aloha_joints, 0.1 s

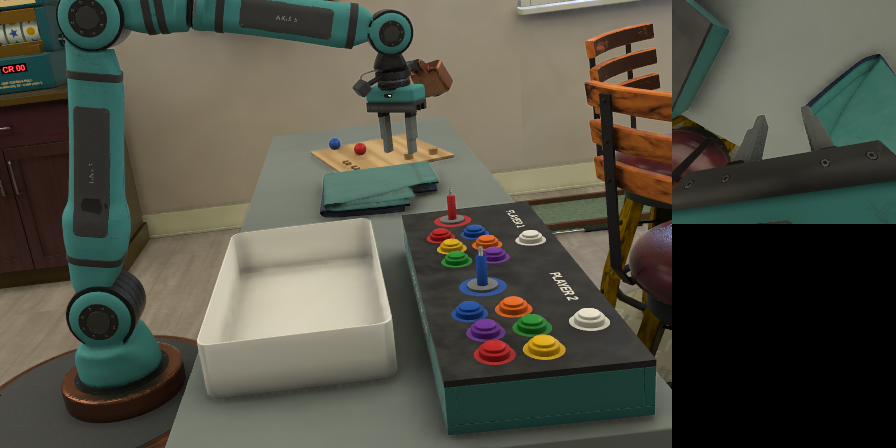R joints 7 6 99 0 75 -50, 707 -77 904, 0 -1 -100, -69 72 0, 45. Base. Camera 393 -1473 1238, 11 94 -32, 98 -16 -12
[0.117, 0.103, 1.725, -0.007, 1.310, -0.876, 0.41, 0.000, 0.000, 0.000]

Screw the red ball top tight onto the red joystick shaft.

[-0.003, 0.105, 1.724, -0.004, 1.314, -0.933, 0.41, 0.000, 0.000, 0.000]
